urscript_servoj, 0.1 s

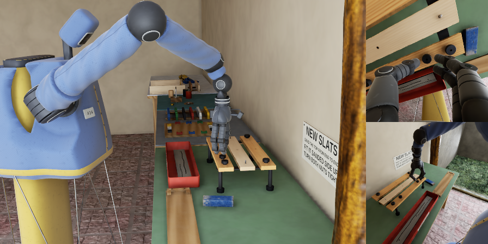R joints 124 19 -120 108 -63 25 -83, 715 -18 164, -1 1 -100, -19 -98 -1, 32, tips 0 -28 176, 15 26 178, -15 26 178. Torso joints 598. Base. Camera 926 -1608 650, -22 95 -23, 97 22 -3
servoj([2.1641, 0.3305, -2.0920, 1.8768, -1.1046, 0.4429, -1.4435])
rq_move(202)
set_thumb([0.000, -0.028, 0.176])
set_index([0.015, 0.026, 0.178])
set_middle([-0.015, 0.026, 0.178])
set_torso([0.598])
set_base([0.000, 0.000, 0.0000])

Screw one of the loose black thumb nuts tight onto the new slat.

servoj([2.1550, 0.3230, -2.0986, 1.8800, -1.0978, 0.4214, -1.4365])
set_torso([0.597])
set_base([0.000, 0.000, 0.0001])
